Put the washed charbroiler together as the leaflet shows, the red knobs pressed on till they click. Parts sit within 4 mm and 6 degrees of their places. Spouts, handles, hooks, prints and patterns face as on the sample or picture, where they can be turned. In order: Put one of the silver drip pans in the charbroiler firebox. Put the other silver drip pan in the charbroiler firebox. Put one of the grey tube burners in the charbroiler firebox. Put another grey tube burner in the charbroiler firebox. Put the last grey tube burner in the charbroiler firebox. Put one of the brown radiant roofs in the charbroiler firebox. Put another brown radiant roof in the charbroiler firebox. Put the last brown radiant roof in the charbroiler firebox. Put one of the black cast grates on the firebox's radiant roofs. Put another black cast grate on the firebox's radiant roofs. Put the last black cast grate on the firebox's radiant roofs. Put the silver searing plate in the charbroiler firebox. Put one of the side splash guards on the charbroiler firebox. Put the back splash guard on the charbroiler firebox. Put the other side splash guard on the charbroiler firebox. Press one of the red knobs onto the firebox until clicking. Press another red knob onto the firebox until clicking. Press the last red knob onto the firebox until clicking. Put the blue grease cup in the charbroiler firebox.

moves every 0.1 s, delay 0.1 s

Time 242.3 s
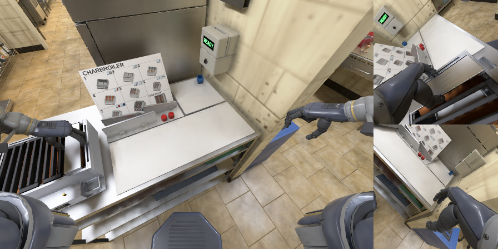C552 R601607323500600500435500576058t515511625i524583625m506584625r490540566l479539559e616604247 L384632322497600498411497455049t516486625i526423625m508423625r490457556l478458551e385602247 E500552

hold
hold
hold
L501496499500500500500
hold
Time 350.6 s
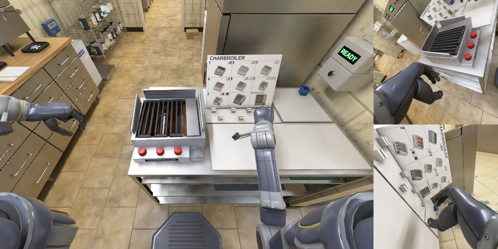C552 R596639359562571534500457590042t515518624i524575625m506575625r490540566l479539560e566637244 L401607323500600500435500424025t515473625i524434626m507433625r490460566l479461560e385603246 E500552

R522521508503512496500
R511509504501506498500
R504502501
hold
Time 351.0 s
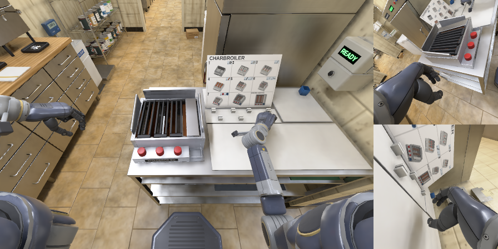C552 R606649363571567523515454587042t515518624i524575625m506575625r490540566l479539560e571636249 L401607323500600500435500424025t515473625i524434626m507433625r490460566l479461560e385603246 E500552

R500500499
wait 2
R500500499
R500501499
R499501499
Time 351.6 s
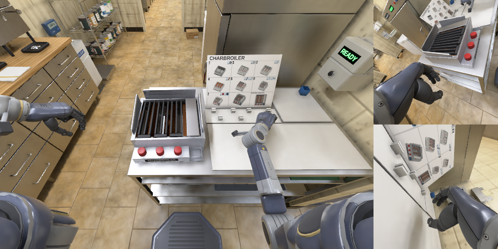C552 R606649363571567523515454587042t515518624i524575625m506575625r490540566l479539560e571636250 L401607323500600500435500424025t515473625i524434626m507433625r490460566l479461560e385603246 E500552

hold
hold
hold
B500498501
B498492505
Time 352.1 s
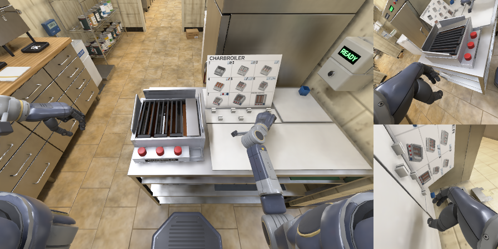C552 R606649363571567523515454587042t515518624i524575625m506575625r490540566l479539560e571636250 L401607323500600500435500424025t515473625i524434626m507433625r490460566l479461560e385603246 E500552

B496483510
B494474515
B493465519
L504498498 B492458524
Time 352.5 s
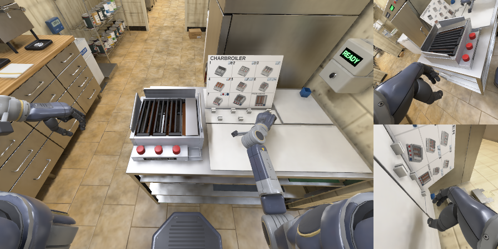C552 R607649363571566523515454587042t515518624i524575625m506575625r490540566l479539560e573636249 L402607323501600500435500424025t515473625i524434626m507433625r490460566l479461560e387603246 E500552

B491451528
B489446531
B488441534
B488437536
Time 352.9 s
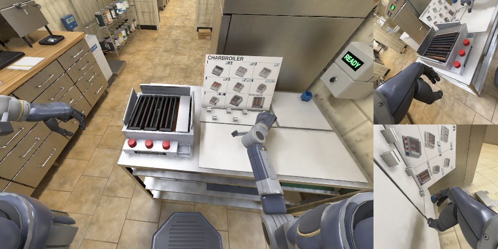C552 R606649363571567523515454587042t515518624i524575625m506575625r490540566l479539560e572636249 L401607323500600500435500424025t515473625i524434626m507433625r490460566l479461560e386603246 E500552

B488434537
B487433538
B487432539
B488433538
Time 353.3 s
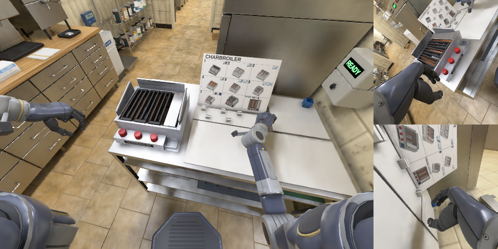C552 R606649363571567523515454587042t515518624i524575625m506575625r490540566l479539560e571636250 L401607323500600500435500424025t515473625i524434626m507433625r490460566l479461560e385603246 E500552

B488436537
B489440535
B489444532
B490449529
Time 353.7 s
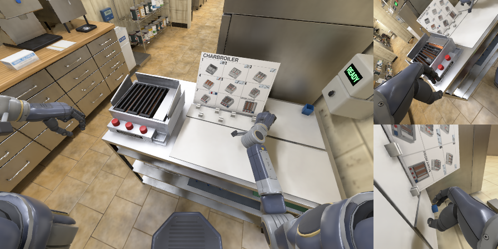C552 R605649363571567523515454587042t515518624i524575625m506575625r490540566l479539560e571636250 L401607324500600500435500424025t515473625i524434626m507433625r490460566l479461560e385603246 E500552

B491456525
B493463521
B494471517
B496480512
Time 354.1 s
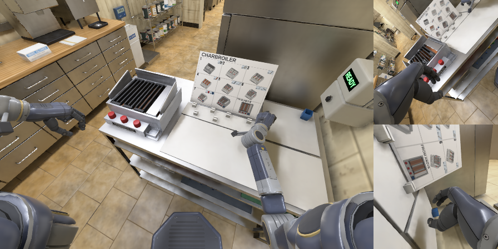C552 R605649363571567523515454587042t515518624i524575625m506575625r490540566l479539560e570636250 L401607324500600500435500424025t515473625i524434626m507433625r490460566l479461560e384603246 E500552

B498489506
hold
hold
hold
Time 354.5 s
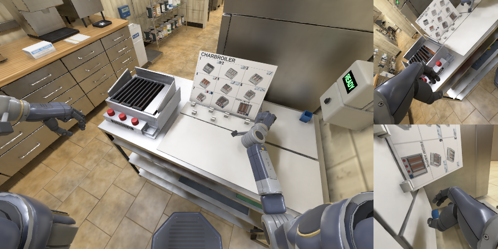C552 R605649363571567523515454587042t515518624i524575625m506575625r490540566l479539560e570636250 L401607324500600500435500424025t515473625i524434626m507433625r490460566l479461560e384603246 E500552

hold
hold
hold
hold
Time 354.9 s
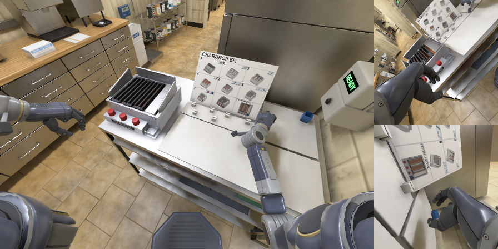C552 R606649363571567523515454587042t515518624i524575625m506575625r490540566l479539560e571636250 L401607323500600500435500424025t515473625i524434626m507433625r490460566l479461560e385603246 E500552

hold
hold
R503498500t500507500i500493500m500493500
R509498501t500512500i500488500m500488500
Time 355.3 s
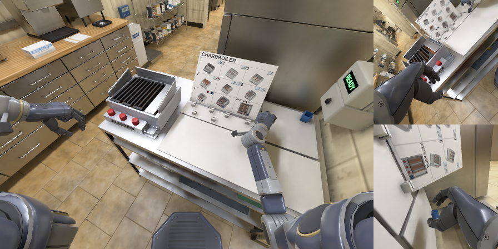C552 R606649363571567523515454587042t515518624i524575625m506575625r490540566l479539560e571636250 L401607323500600500435500424025t515473625i524434626m507433625r490460566l479461560e385603246 E500552

R522498504500501500500t500512500i500488500m500488500
R535499508500502500500t500507499i500496499m500496499
R547500512500503500500t502525491i498487496m500488495r500501498l500500498
R555500515500503500500t500502499i500498499m500498499r499500500l500499500
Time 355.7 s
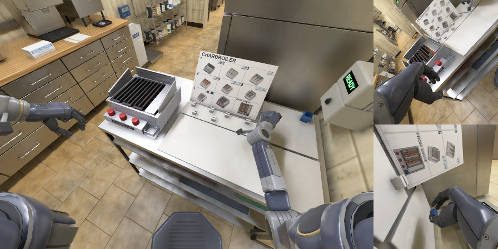C552 R614649365571567522516454587017t515531624i524563625m506563625r490540566l479539560e575634253 L401607323500600500435500424025t515473625i524434626m507433625r490460566l479461560e385603246 E500552

R559499516501502500500t502516493i499490497m500490496r500500499l500500499e530483521
R560499515501502500500t499489504i501504502m500504502r500500501l500500501e530480522
R560499515500503500500t501505499i500498500m500497500r500500499l500500499e528478525
R557499515500503500500t499489504i501505502m500506503r500500501l500500501e524476527
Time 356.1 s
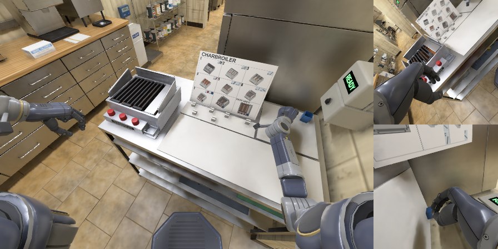C552 R639649372572566519520454586000t516543620i523556623m506556622r490540565l479539559e587627261 L401607323500600500435500424025t515473625i524434626m507433625r490460566l479461560e385603246 E500552

R549499513501502500500e519476525
R539499510501502500500
R524499505
R511499502i500501500
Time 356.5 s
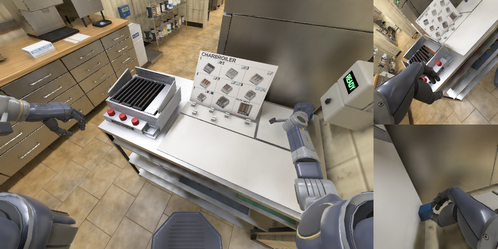C552 R661649378573566516524454585012t515534624i524560625m506561625r490540566l479539560e596617272 L401607323500600500435500424025t515473625i524434626m507433625r490460566l479461560e385603246 E500552

R504499500
hold
hold
hold
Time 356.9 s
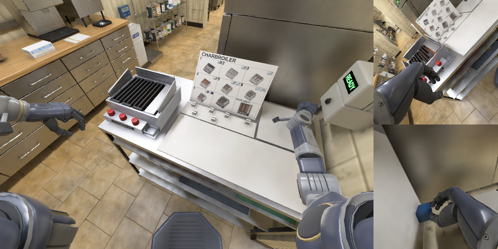C552 R664649379573566516524453585014t515533624i524561625m506561625r490540566l478539560e597615274 L401607323500600500435500424025t515473625i524434626m507433625r490460566l479461560e385603246 E500552

hold
R503500497500501500500
R506501497
R507501497500501500500
R507502497500501500500
R507502497500501500500
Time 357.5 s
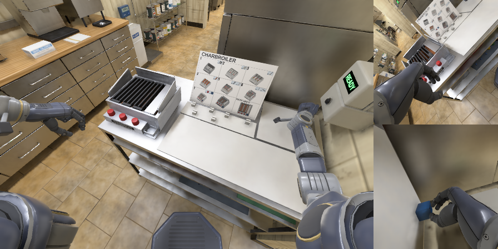C552 R666649378573566515525454585014t515533624i524561625m506561625r490540566l478539560e597615275 L401607323500600500435500424025t515473625i524434626m507433625r490460566l479461560e385603246 E500552

R506502497500501500500
R504503498500501500500
R503504498
R502506498500501500500
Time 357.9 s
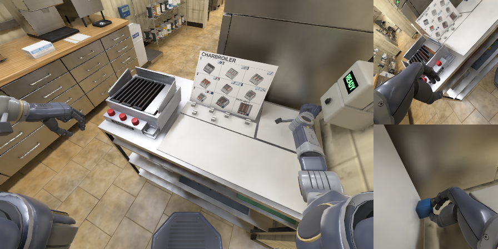C552 R669651377574566514526454585014t515533624i524561625m506561625r490540566l478539560e597614276 L401607323500600500435500424025t515473625i524434626m507433625r490460566l479461560e385603246 E500552

R501507498
R500506499
R499504499
hold
